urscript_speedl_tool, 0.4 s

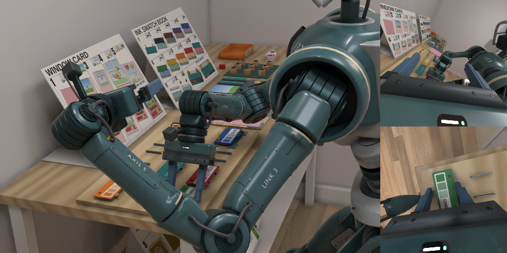R -41 619 1126, -16 90 -40, -93 -1 36, 55. L -131 340 1027, 31 7 95, 90 -33 -27, 110. Base. Camera 652, -2 37 93, 100 5 0

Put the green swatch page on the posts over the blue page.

speedl(in_tool([0.027, 0.001, -0.136, 0.00, 0.00, 0.00]), a=5) # right
rq_move(141) # right
speedl(in_tool([0.000, 0.000, 0.000, 0.00, 0.00, 0.00]), a=5) # left
rq_move(0) # left
set_base([0.000, 0.000, 0.000])
